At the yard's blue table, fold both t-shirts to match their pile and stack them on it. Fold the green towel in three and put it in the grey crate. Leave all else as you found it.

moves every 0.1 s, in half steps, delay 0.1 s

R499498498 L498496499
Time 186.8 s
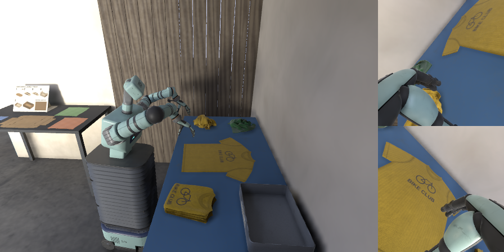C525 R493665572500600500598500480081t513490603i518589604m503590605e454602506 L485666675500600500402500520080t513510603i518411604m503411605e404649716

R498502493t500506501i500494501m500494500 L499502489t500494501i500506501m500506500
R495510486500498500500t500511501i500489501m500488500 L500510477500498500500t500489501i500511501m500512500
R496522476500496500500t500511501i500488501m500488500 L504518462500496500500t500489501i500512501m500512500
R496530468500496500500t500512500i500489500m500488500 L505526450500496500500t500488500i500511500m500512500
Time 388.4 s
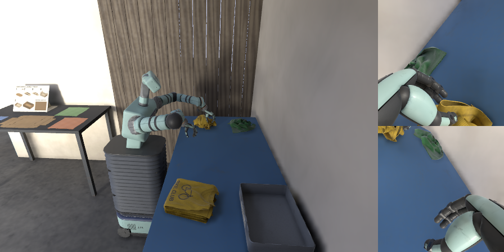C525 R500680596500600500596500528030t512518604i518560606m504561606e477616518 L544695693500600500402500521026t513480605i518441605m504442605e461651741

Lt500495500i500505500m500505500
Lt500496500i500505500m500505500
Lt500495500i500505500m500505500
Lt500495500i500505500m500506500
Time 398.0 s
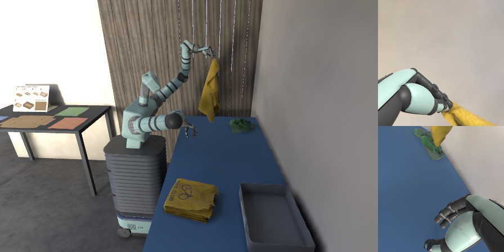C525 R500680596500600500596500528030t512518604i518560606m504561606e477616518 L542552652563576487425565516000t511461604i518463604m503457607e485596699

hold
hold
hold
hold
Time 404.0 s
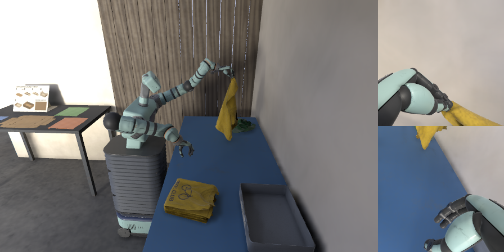C525 R492672522500600500592500539030t512518604i518560606m504561606e405604493 L576585638558582500418558500000t511461604i518463604m503457607e498611684

hold
L497496503
hold
hold
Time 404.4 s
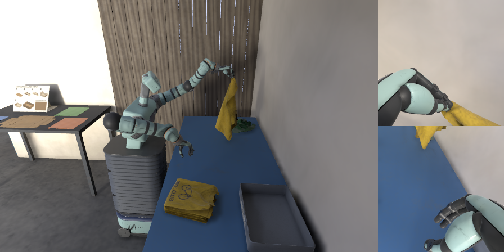C525 R492672522500600500592500539030t512518604i518560606m504561606e405604493 L576585638558582500418558500000t511461604i518463604m503457607e498611685

L491510494499500504500
L486524484498502508500
L478534473497504512500
L468538464494504513500
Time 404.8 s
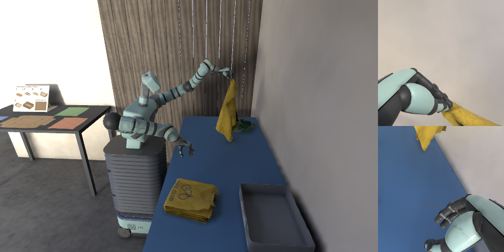C525 R492672522500600500592500539030t512518604i518560606m504561606e405604493 L574589635554584499416554500000t511461604i518463604m503457607e499612684

L460542458495504511500
L453548452497504512500
L450550449496504514500e507516489
L450550449496504514500e505510491
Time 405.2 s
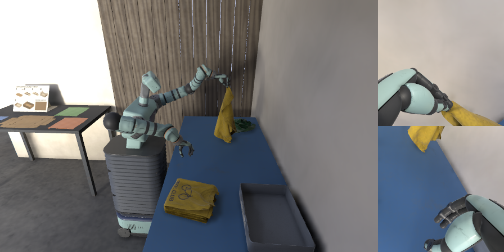C525 R492672522500600500592500539030t512518604i518560606m504561606e405604493 L565600625547588495412547501000t511461604i518463604m503457607e500616683

L450550449496504514500e506514487
L452548454494504513500e506514487
L456548457494506513500e506516487
L459548460497510512500e507522489
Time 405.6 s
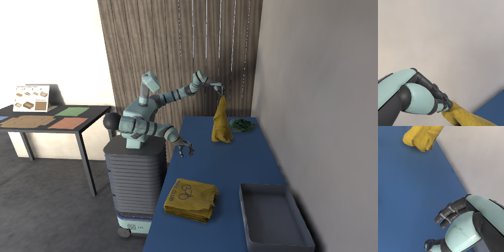C525 R492672522500600500592500539030t512518604i518560606m504561606e405604493 L555612614538592490408539503000t511461604i518463604m503457607e501619681

L462550463497510512500
L462552463494510513500
L461550462495510511500
L460552464495510511500t507465478
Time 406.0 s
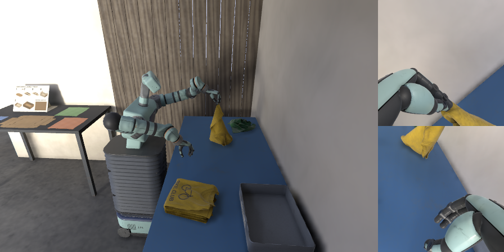C525 R492672522500600500592500539030t512518604i518560606m504561606e405604493 L546624604529595485405530509000t511461604i518463604m503457608e503624679

L462552465495510511500
L462550465495510511500
L463550467495510511500
L463550467495512511500
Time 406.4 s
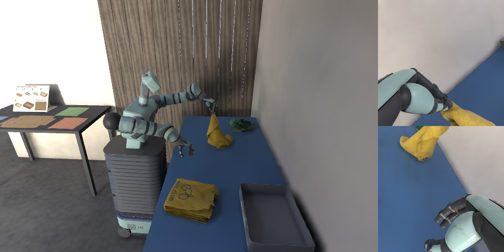C525 R492672522500600500592500539030t512518604i518560606m504561606e405604493 L538637596520596480404523515000t511460604i518463604m503457608e504629677

L465550468495512511500
L465548468497510510500
L465548470498510508500
L465546470498512508500
